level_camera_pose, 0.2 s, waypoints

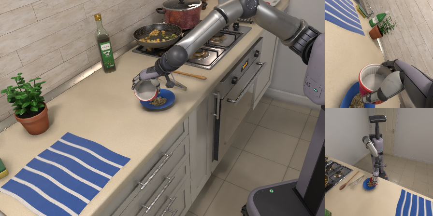R -104 585 903, -12 96 24, -97 -17 19, 81, tips 12 -4 104, 18 94 101, 3 90 106, -10 86 103. Camera 695, -5 60 80, 100 8 0
R474646476488596524403483519081t500500500i500500500m500500500r500500500

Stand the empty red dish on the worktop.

R472647471482598505406481529068t497518501i498487504m501483501r501493501
